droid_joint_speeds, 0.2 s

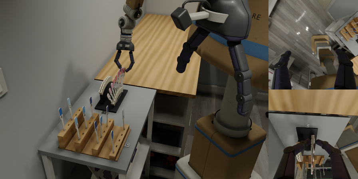R joints 51 83 -147 67 22 31 -31, 108 -621 114, 20 25 -95, -72 70 3, 13, tips 0 -15 146, 0 15 146. L joints 134 18 -108 96 -84 41 -107, 369 178 536, 0 0 -100, 0 -100 0, 126, tips 0 75 146, 0 -74 147. Torso joints 723. Base. Camera 672 441 770, -43 -72 -54, -87 50 2

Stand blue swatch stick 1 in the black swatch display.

[0.31, 0.21, -0.06, 0.11, -0.31, 0.11, -0.26, 0.85, 0.000, -0.014, 0.000, 0.000, 0.012, 0.000, 0.00, 0.00, 0.00, 0.00, 0.00, 0.00, 0.00, 0.00, 0.000, 0.000, 0.000, 0.000, 0.000, 0.000, 0.000, 0.000, 0.000, 0.00]
